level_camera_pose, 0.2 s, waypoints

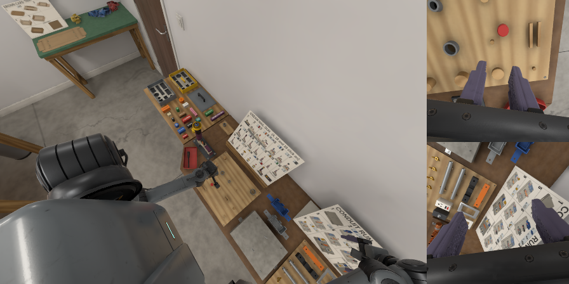R 514 664 -170, 0 100 0, 20 0 98, 94. L -21 947 173, 0 100 0, -95 0 -31, 34. Base. Camera 1054, 0 91 40, 100 0 0
R628666207500600500520500598094 L495737293500600500405500469034 B500500500

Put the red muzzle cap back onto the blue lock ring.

L497745286500600500404500473034
